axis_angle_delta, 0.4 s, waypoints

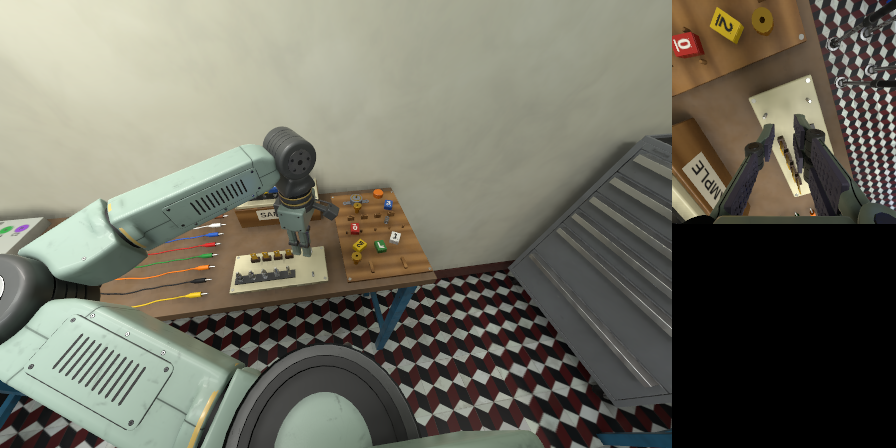R 583 29 78, 0 1 -100, -94 33 0, 24. Base. Head -7 47. Camera 235 -9 516, 68 -8 -73, -12 -99 0

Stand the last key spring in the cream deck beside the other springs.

position: 5.2 -11.3 0.0; rotation: -0.01 -0.01 -1.00 30.8
base: 0.0 0.0 0.0
head: 0.0 -0.1
